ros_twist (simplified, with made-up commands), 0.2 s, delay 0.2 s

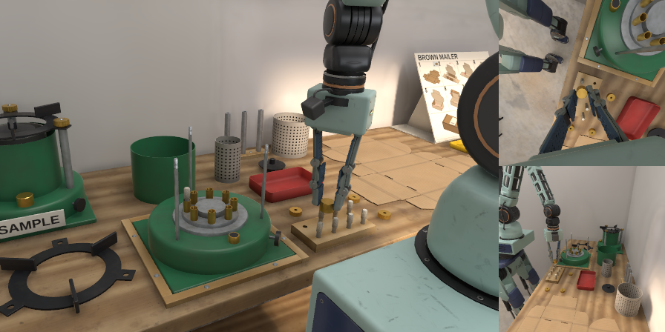R 341 -74 97, 0 -1 -100, 83 56 -1, 24. Base. Camera -112 361 398, 79 -48 -39, -50 -87 5

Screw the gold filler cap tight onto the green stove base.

twist: {linear: {x: 0.000, y: 0.201, z: 0.003}, angular: {x: 0.00, y: 0.01, z: 1.63}}
gripper: {position: 0.011}
cmd_vel: {linear: {x: 0.000, y: 0.000}, angular: {z: 0.00}}
